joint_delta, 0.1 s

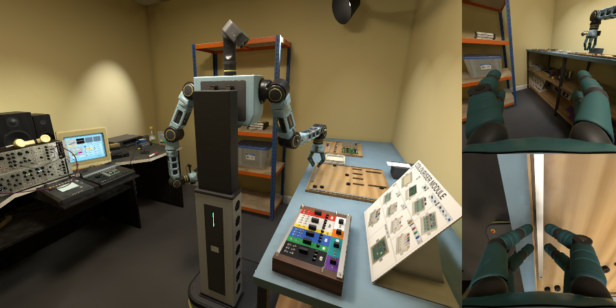R joints 18 6 22 78 -1 -98 68, 459 -396 911, -1 0 -100, -1 -100 0, 16, tips 19 -16 131, 19 16 131, -19 16 132, -19 -16 131. L joints -9 34 -79 38 48 96 89, 206 261 847, 83 -54 10, -55 -84 4, 112, tips 19 66 131, 19 -66 131, -19 -66 131, -19 66 131. Torso joints 881. Base. Camera -1035 -530 1401, 86 42 -28, 44 -90 -2

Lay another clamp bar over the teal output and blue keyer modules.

R496498502497502512499499t500500500i500500500m500500500r500500500 L500500500500500500500500 B500500500
